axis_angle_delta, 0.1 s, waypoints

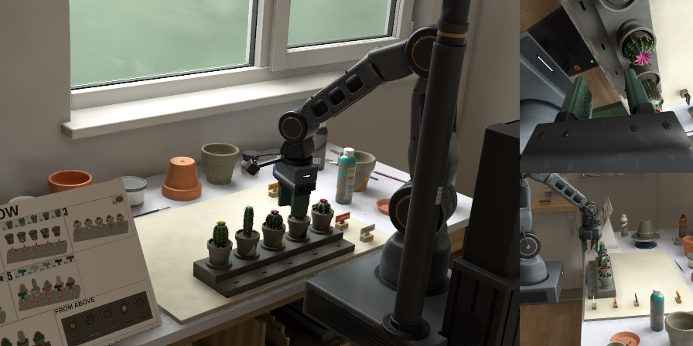R 332 98 170, -1 -1 -100, 97 -24 0, 47. Base. Camera -809 1236 846, 69 -63 -35, -65 -76 7

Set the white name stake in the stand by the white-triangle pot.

position: 0.1 0.0 -0.1; rotation: 0.35 0.85 0.39 0.1
base: -1.7 0.0 0.1
